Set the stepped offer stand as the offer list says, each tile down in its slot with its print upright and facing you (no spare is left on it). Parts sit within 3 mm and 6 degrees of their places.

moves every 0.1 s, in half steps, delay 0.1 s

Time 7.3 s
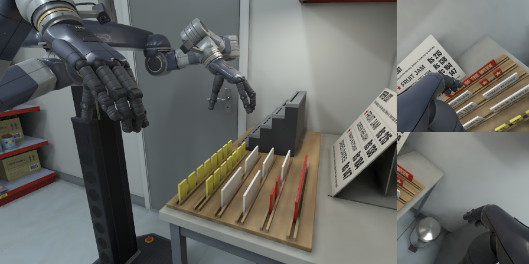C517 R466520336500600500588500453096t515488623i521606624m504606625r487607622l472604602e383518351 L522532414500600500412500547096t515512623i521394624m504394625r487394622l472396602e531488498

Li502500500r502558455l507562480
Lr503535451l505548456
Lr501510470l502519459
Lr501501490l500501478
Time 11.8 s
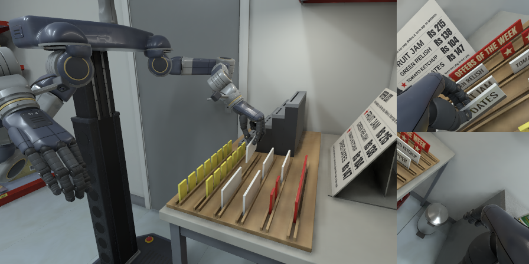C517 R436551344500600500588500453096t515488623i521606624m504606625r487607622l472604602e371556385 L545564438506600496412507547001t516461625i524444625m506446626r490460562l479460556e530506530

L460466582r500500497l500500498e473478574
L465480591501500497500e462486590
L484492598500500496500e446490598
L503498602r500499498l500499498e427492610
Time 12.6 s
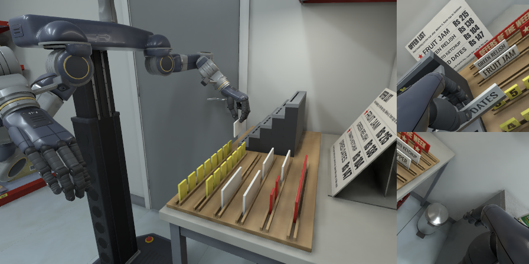C517 R436551344500600500588500453096t515488623i521606624m504606625r487607622l472604602e371556385 L541556476512599496413512547001t516461625i524444625m506446626r491459557l478459552e506498569

L545506594500500496500e412474548
L546506592500500496500m499509495r500498499e426472533
L546506592500498496500e437470523
L547506593500498496500e447462517
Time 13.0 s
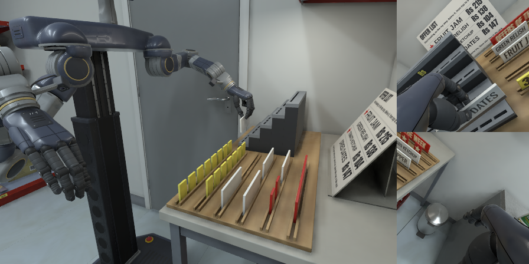C517 R436551344500600500588500453096t515488623i521606624m504606625r487607622l472604602e371556384 L551558497515599495413515547001t516461625i524444625m506446626r490458556l478458551e487494581

L546506592500500496500e463454505
L546508592500500496500
L547508593498500494500e482468497
L546508592498500494500e481510507
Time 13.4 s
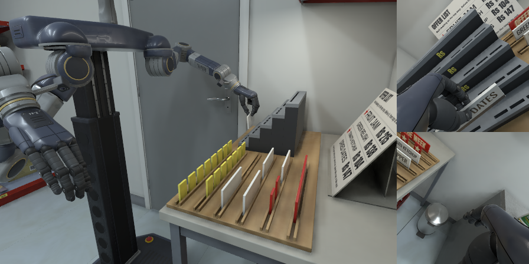C517 R436551344500600500588500453096t515488623i521606624m504606625r487607622l472604602e371556385 L562560517517598495413518547001t516462625i524444625m506446626r490457556l478458551e478485582

L541516583500500496500e476554518
L534522569500500496500e482574516
L520528547500500496500e488560510
L507528522500500496500e493544504
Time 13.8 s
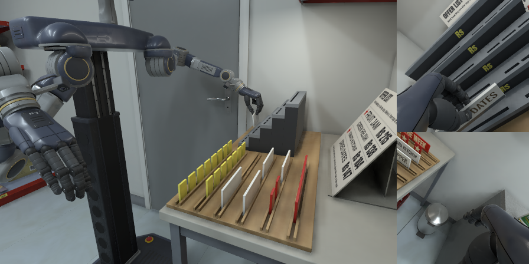C517 R436551344500600500588500453096t515488623i521606624m504606625r487607622l472604602e371556384 L571564535521598494414521546001t516462625i524444625m506446626r490457556l478458551e474493585

L502518506e497520502
Le500506500
L497498499502500499500
hold
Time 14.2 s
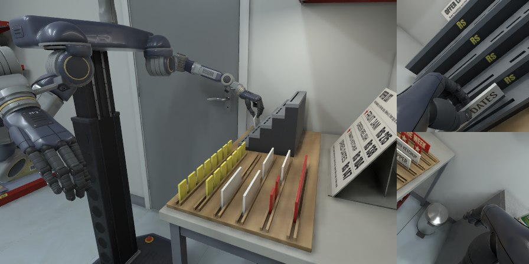C517 R436551344500600500588500453096t515488623i521606624m504606625r487607622l472604602e371556385 L573568537523597493414523546001t516462625i524444625m506446626r490457556l478458551e473499586

hold
hold
hold
L496498498
hold
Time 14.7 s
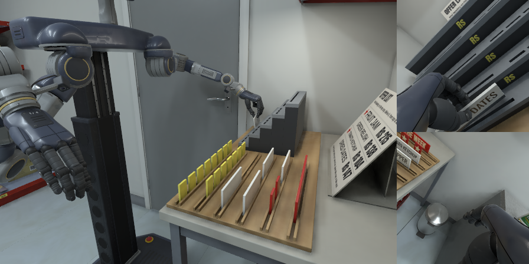C517 R436551344500600500588500453096t515488623i521606624m504606625r487607622l472604602e371556384 L573568538523597494414523546001t516462625i524444625m506446626r490457556l478458551e473499586

hold
hold
L497500499500506500500
L497502499500512500500
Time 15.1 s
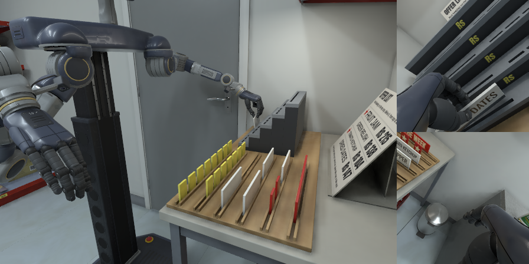C517 R436551344500600500588500453096t515488623i521606624m504606625r487607622l472604602e371556384 L572568537523597494414523546001t516462625i524444625m506446626r490457556l478458551e473499586

L497504499502514499500
L497504499502514499500
L499502498
L500500500
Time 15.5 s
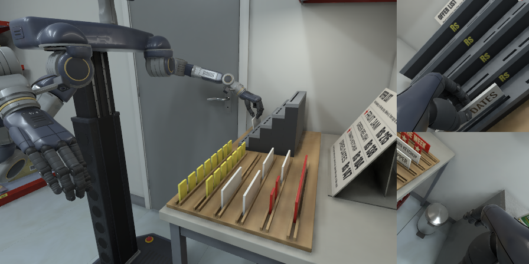C517 R436551344500600500588500453096t515488623i521606624m504606625r487607622l472604602e371556384 L572569537522597493419523555001t516462625i524444625m506446626r490457556l478458551e472507586

L498500501
Lt500486496
hold
hold
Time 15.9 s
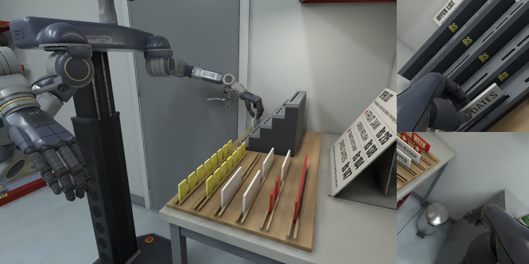C517 R436551344500600500588500453096t515488623i521606624m504606625r487607622l472604602e371556384 L572569537522597492420523555001t515462625i524444625m506446626r490457556l478458551e472508586

L497498499
hold
L497500499501500502500
L497504499
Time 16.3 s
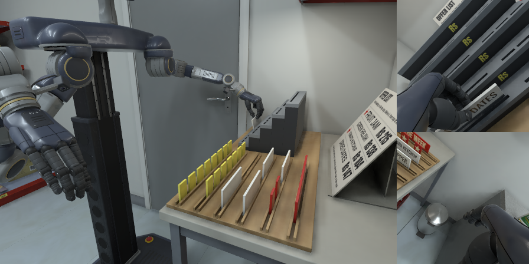C517 R436551344500600500588500453096t515488623i521606624m504606625r487607622l472604602e371556384 L572569537522597492420523555001t515462625i524444625m506446626r490457556l478458551e472507586

L497508499
L494506502
L491504501e500490500
L493502497503500505500e515478498
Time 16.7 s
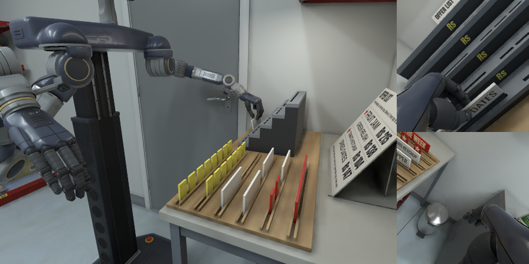C517 R436551344500600500588500453096t515488623i521606624m504606625r487607622l472604602e371556384 L572571537522597493420522555001t515462625i524444625m506446626r490457556l478458551e472508586

L499502491506500510500
L505504490506500513500
L507508493505500516500
L507510496502500515500
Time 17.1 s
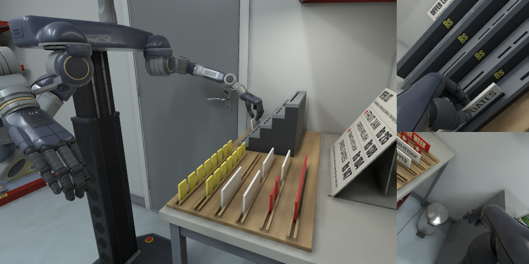C517 R436551344500600500588500453096t515488623i521606624m504606625r487607622l472604602e371556385 L572571536516599496418515556001t515462625i524445625m506447625r490457556l478458551e476502585

L496498500498500494500
L492498503
hold
hold
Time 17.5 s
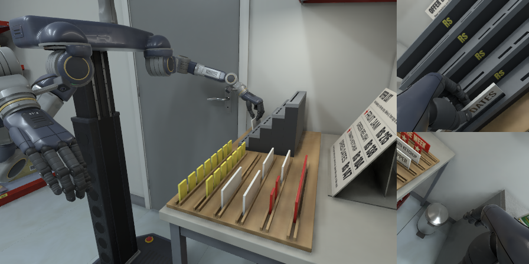C517 R436551344500600500588500453096t515488623i521606624m504606625r487607622l472604602e371556385 L572571536515599496418515556001t515462626i524445625m506447625r490457556l478458551e477502585

hold
hold
L497496499
L497494499
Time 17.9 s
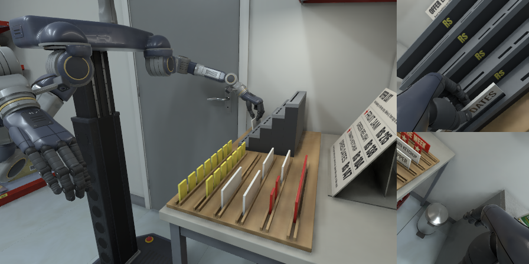C517 R436551344500600500588500453096t515488623i521606624m504606625r487607622l472604602e371556385 L572571536515599496418515556001t515462626i524445625m506447625r490457556l478458551e477502585

L498492501
L498492501
hold
L497496499
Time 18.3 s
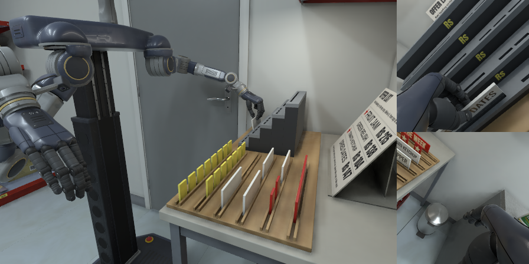C517 R436551344500600500588500453096t515488623i521606624m504606625r487607622l472604602e371556385 L572570536515599496418515556001t515462626i524445625m506447625r490457556l478458551e476502585

hold
hold
hold
L498494504505500497500
L499492506510500496500
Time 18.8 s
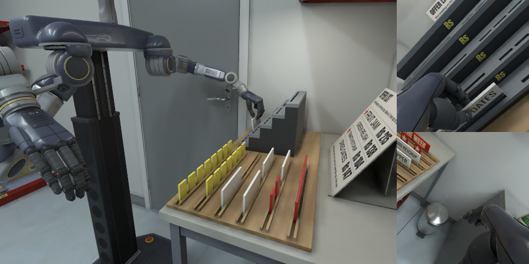C517 R436551344500600500588500453096t515488623i521606624m504606625r487607622l472604602e371556385 L572570536515599496418515556001t515462626i524445625m506447625r490457556l478458551e476502585

L499496503
L500500500
hold
hold
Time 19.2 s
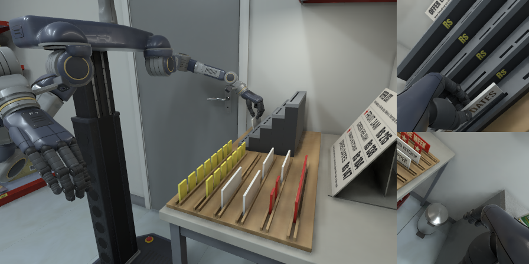C517 R436551344500600500588500453096t515488623i521606624m504606625r487607622l472604602e371556385 L573569536517599500418514556001t515462626i524445625m506447625r490457556l478458551e477499585

hold
hold
hold
L497498502
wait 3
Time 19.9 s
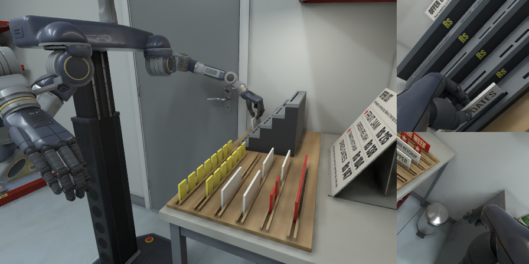C517 R436551344500600500588500453096t515488623i521606624m504606625r487607622l472604602e371556385 L572569537517599500419514556001t515462626i524445625m506447625r490457556l478458551e477499585

L497498499
L496498498502500499500
L496502498
L497506499e508496497
L496508500
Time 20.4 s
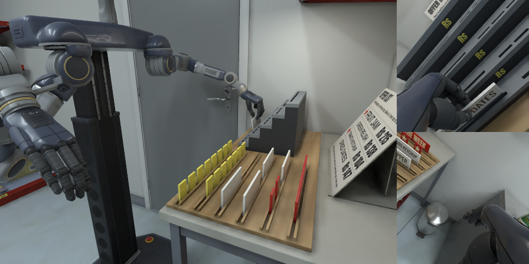C517 R436551344500600500588500453096t515488623i521606624m504606625r487607622l472604602e371556385 L572570536517599501419514556001t515462626i524445625m506447625r490457556l478458551e477499585

L492506503
L493504500502500503500
L498502494505500508500
L503502489506500513500
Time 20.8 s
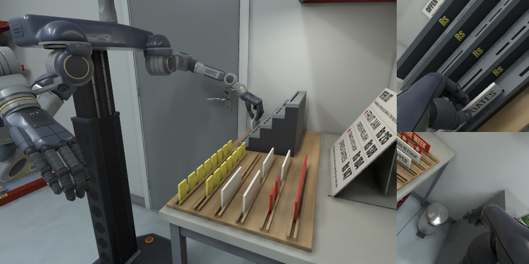C517 R436551345500600500588500453096t515488623i521606624m504606625r487607622l472604602e371556385 L572571536515599502418511557001t515462626i524445625m506447625r490457556l478458551e478498584

L505502492504500514500
L507504496502500515500
L507506500501498513500
L506506501500500512500
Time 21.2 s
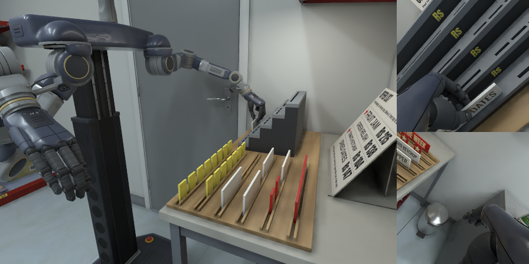C517 R436551344500600500588500453096t515488623i521606624m504606625r487607622l472604602e371556385 L573573535504600505418501557001t515462626i524445625m506447625r490457556l478458551e484495582

L504508502498500508500
L501508502
Lt501485494i498505498m500507497
L498502501
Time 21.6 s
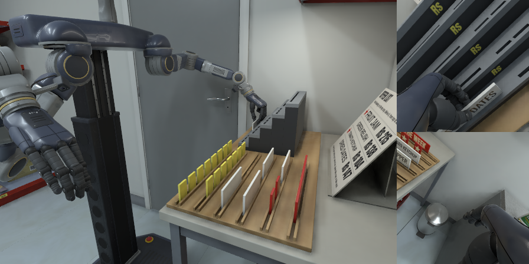C517 R436551344500600500588500453096t515488623i521606624m504606625r487607622l472604602e371556385 L573574535499600504417497556001t515462626i524445625m506447625r490457556l478458551e487497581

hold
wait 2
Lt500492498i500502500m500503499
L500498500t500500501i501500500m500501500
L498498501t500501500i500499500m500498500
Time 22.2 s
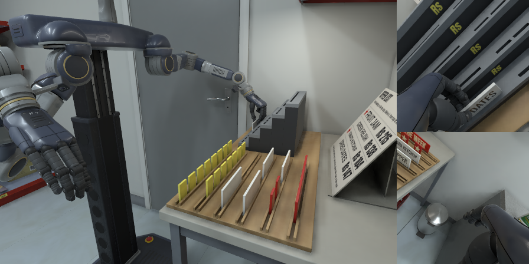C517 R436551344500600500588500453096t515488623i521606624m504606625r487607622l472604602e371556385 L574574536500600504417497556002t515463625i523445625m506448625r490457556l478458551e487497581

L498496501498500497500t500502500i500497500m500497500
L497496502496500493500t500503499i499495500m500495500
L496492500496500493500t500507499i500492500m500489500r500501502l500501501e490500504
L495476496m500487500r500503503l501503503
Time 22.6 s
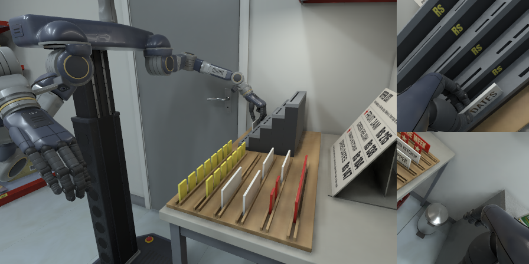C517 R436551344500600500588500453096t515488623i521606624m504606625r487607622l472604602e371556385 L573574536503600502417501556009t515467625i523441625m506445624r490457556l478458551e485498582

L490462488t500504499m500487501r500502506l500501504
L476464466500498500500m500493501r500501504l500501503
L461474442499498498500t500499500m500500501e500446493
L449484423499498498500t500499500m500503500r500500502l500500503e509436485
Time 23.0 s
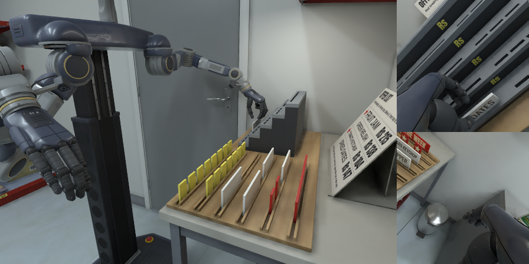C517 R436551344500600500588500453096t515488623i521606624m504606625r487607622l472604602e371556385 L570567530504600502417502556023t515472624i523436625m506432625r490460561l478460555e484493582

L443494413497498499500e518444479
L442502409497496499500r500500502l501499503e523470483
L441504407r500500502l501500502e526500488
L441504410498498501500r500500502
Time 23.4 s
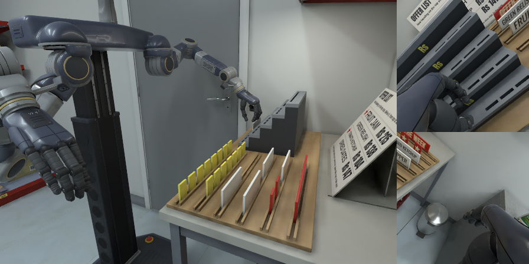C517 R436551344500600500588500453096t515488623i521606624m504606625r487607622l472604602e371556385 L558566511505600501416503554021t515471624i523436625m506435625r490460564l478460558e487482578

L442502411496496500500r500500502
L443500410l500501501
L443500410499496498500e556558476
L443502410499496498500e566554466
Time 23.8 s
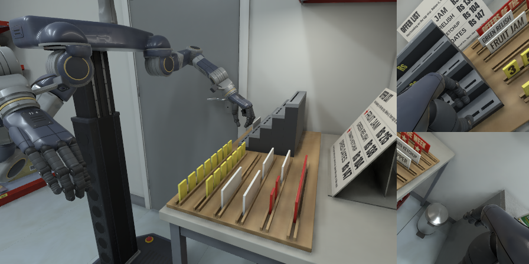C517 R436551344500600500588500453096t515488623i521606624m504606625r487607622l472604602e371556385 L546567491505600499415504552021t515471624i523436625m506435625r490460566l479461560e494491577

L443502410497496499500e574554449
L442504411e578556432
L442504411499498498500e581552416
L445508416497496499500e575548405
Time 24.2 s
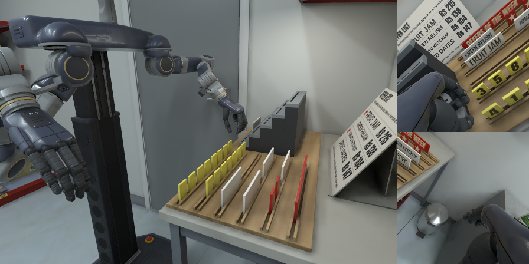C517 R436551344500600500588500453096t515488623i521606624m504606625r487607622l472604602e371556385 L533568471505600498414506550021t515471624i523436625m506435625r490460566l478461560e510503566

L450512425e561546402
L463516445499498498500e542536424
L478518469499498498500
L490512488
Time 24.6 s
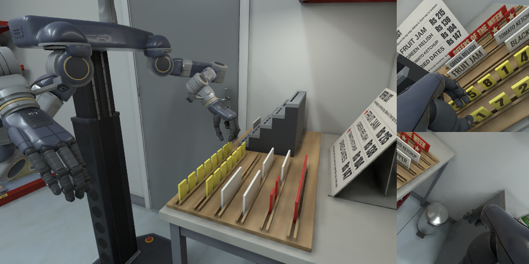C517 R436551344500600500588500453096t515488623i521606624m504606625r487607622l472604602e371556385 L524571456506600497412507548021t515471624i523436625m506435625r490460566l478461560e523513547

hold
hold
hold
L498500501
hold
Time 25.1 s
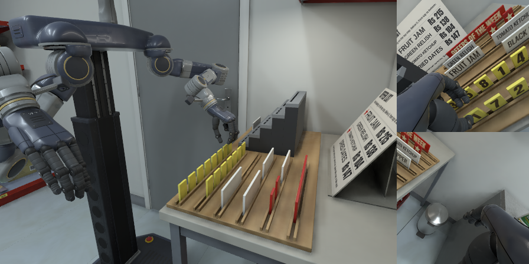C517 R436551344500600500588500453096t515488623i521606624m504606625r487607622l472604602e371556385 L524572456506600497412507547021t515471624i523436625m506435625r490460566l478461560e524515544

L499508503t500495500i500504500m500505500
L502522503
L504528502t500495500i500504500m500505500
L501524502t500496500i500504500m500505500
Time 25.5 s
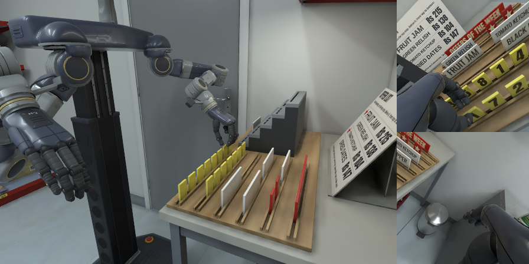C517 R436551344500600500588500453096t515488623i521606624m504606625r487607622l472604602e371556385 L524575456506600497412507548013t515467624i523439625m506439625r490460566l478461560e524516544

L498516501t499496500i500504500m500505500
Lt499496500i500504500m500505500
Lt500495500i500504500m500505500
Lt500500499i500505500m501500500
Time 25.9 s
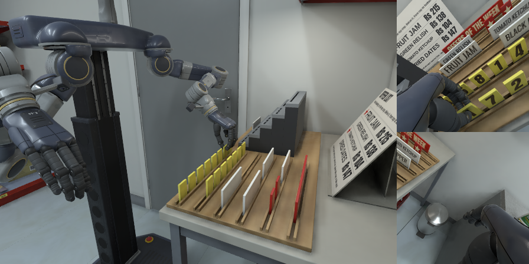C517 R436551344500600500588500453096t515488623i521606624m504606625r487607622l472604602e371556385 L524578456506600497412507547004t515463625i523444625m506444626r490460566l478461560e523519544

Lt500497499i500501500m500501499
Lt501492498i500501499m500503498r500500499l500500499
Lt501487496i499503498m499505497r500500497l501500497
Lt501487496i499505498m499506498
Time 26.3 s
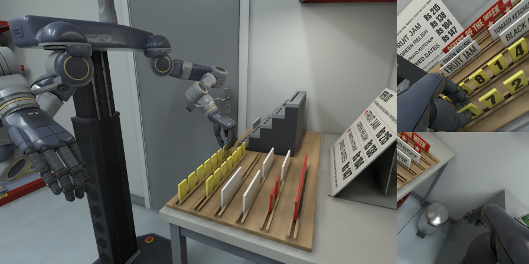C517 R436551344500600500588500453096t515488623i521606624m504606625r487607622l472604602e371556385 L524578456506600497412507547003t515462625i524444626m506445625r490460565l478461559e523519544

Li499506498m500506497r500500497l501499497
L501500502r500500497l501499497
Lr500500497
Lr500500497l500500498
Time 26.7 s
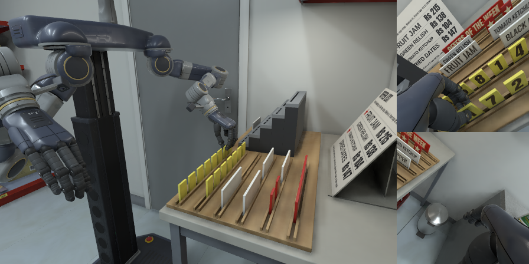C517 R436551344500600500588500453096t515488623i521606624m504606625r487607622l472604602e371556385 L525578456506600497412507548002t515461624i524445625m507445625r490460561l479460555e523519544

hold
Lr500499497l500500498
L499494503
L499472503e505480497
L499446503r499499499l500499499e508464497
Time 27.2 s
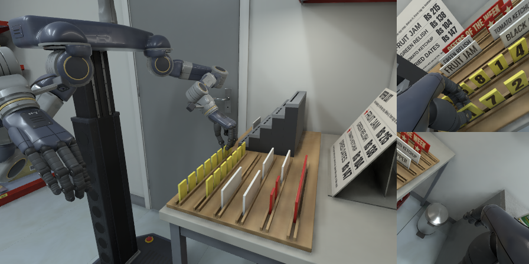C517 R436551344500600500588500453096t515488623i521606624m504606625r487607622l472604602e371556385 L525578456506600497412507548002t515461624i524445625m507445625r490459558l479460553e523518545

L500422504e506456506
L507412515e497450518
L521428537m499506498r500499499l500499499e477456550
L536452558e455464578
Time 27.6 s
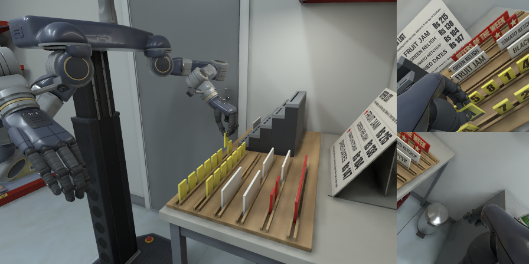C517 R436551344500600500588500453096t515488623i521606624m504606625r487607622l472604602e371556385 L526562457506600497412507547002t515461624i524445625m507445625r490459557l478459552e524509547

L551478577e431472598
L558498589e414486599
L560510595e406494590
L560518595e410494571
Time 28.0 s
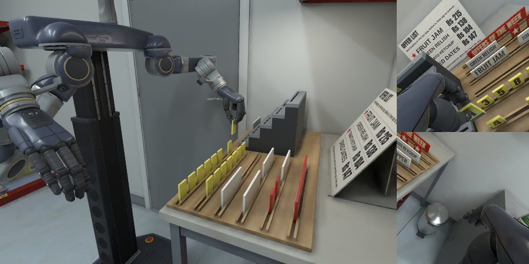C517 R436551344500600500588500453096t515488623i521606624m504606625r487607622l472604602e371556385 L536557472506600497412507548002t515461624i524445625m507445626r490458556l478458551e510503566

L559522593500500500500e420494553
L557524590e433490540
L554528586e448492526
L550532580500500500500e461496520
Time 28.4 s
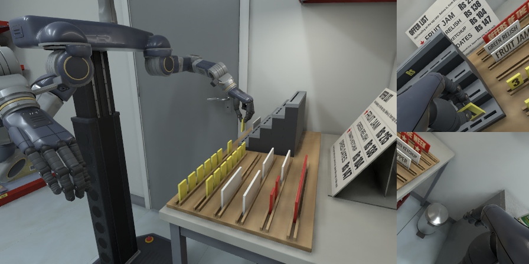C517 R436551344500600500588500453096t515488623i521606624m504606625r487607622l472604602e371556385 L549561492506600497412507548002t515461624i524445625m507445626r490458556l478458551e492501579

L535532559
L519528533
L507516515
hold
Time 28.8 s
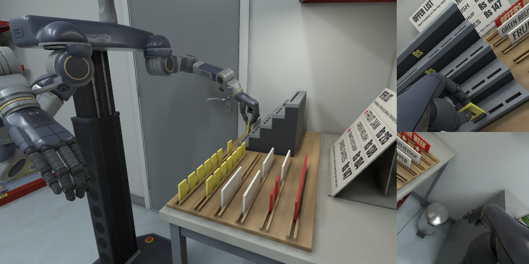C517 R436551344500600500588500453096t515488623i521606624m504606625r487607622l472604602e371556385 L558568505505600497412506548002t515461624i524445625m507445626r490458556l478458551e486502582

hold
hold
hold
L498500501
L496502500500500496500
